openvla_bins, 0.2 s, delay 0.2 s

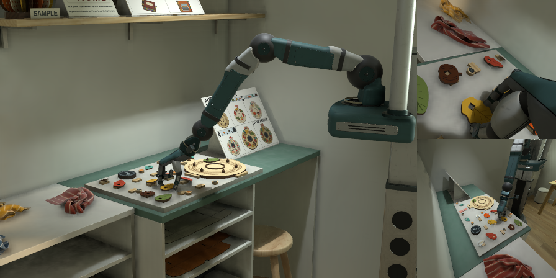R -144 167 2028, -7 100 6, -93 -8 36, 20, tips 16 22 124, 15 70 125, 6 44 69. Base. Camera 676, 0 -97 -24

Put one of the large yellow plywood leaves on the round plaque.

126 128 128 154 94 117 13 128 128 128 128 128 128 128 128 128 128 128 128
